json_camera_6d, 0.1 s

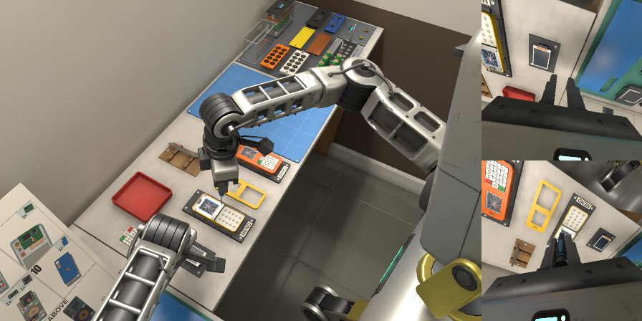R -41 50 782, -4 61 79, 20 78 -59, 16. L -138 209 715, -13 45 88, -47 75 -46, 20. Base. Camera 759, 3 -61 -79
{"right": {"position": [-0.041, 0.050, 0.782], "rotation": [0.980, -0.133, 0.147, 0.195, 0.781, -0.593], "gripper": 0.016}, "left": {"position": [-0.138, 0.209, 0.715], "rotation": [0.871, 0.478, -0.114, -0.473, 0.752, -0.460], "gripper": 0.020}, "base": [0.000, 0.000, 0.000]}

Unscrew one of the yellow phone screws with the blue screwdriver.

{"right": {"position": [-0.041, 0.050, 0.781], "rotation": [0.983, -0.124, 0.132, 0.179, 0.780, -0.599], "gripper": 0.000}, "left": {"position": [-0.138, 0.209, 0.715], "rotation": [0.871, 0.478, -0.114, -0.473, 0.751, -0.460], "gripper": 0.020}, "base": [0.000, 0.000, 0.000]}
